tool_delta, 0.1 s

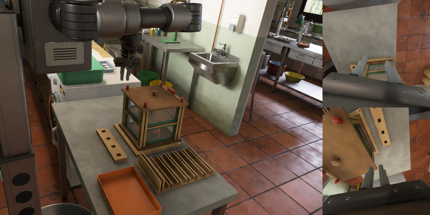R -117 432 1133, -9 97 24, -94 0 -35, 16. L -112 456 1419, 0 100 0, 98 0 19, 50. Base. Camera 762, 6 45 89, 99 -12 0

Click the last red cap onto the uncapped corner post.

R532520471500501500533 L500500500500500500500 B500500500
